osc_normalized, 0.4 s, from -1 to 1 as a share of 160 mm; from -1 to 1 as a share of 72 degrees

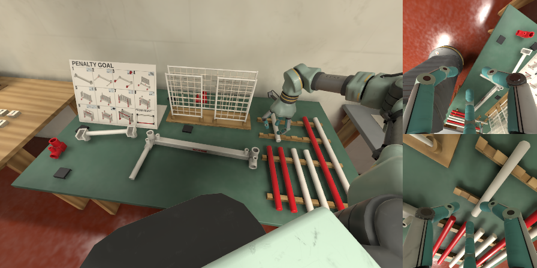R 454 -528 81, 0 0 -100, -51 -86 0, 45, tips 0 -31 146, 26 15 147, -26 15 147. L 405 328 384, 0 -1 -100, 89 45 -1, 52, tips 0 34 147, 29 -17 147, -29 -17 147. Base. Head -22 48. Camera 97 -31 612, 62 -25 -74, -38 -93 0

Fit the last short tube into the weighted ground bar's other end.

[0.170, -0.289, 0.021, 0.003, -0.002, 0.004, 0.38, 0.000, 0.000, 0.000, 0.000, 0.000, 0.000, 0.000, 0.000, 0.000, 0.002, -0.002, 0.000, 0.000, 0.000, 0.000, 0.26, 0.000, 0.000, 0.000, 0.000, 0.000, 0.000, 0.000, 0.000, 0.000, 0.000, 0.000, 0.000, 0.000, 0.000]
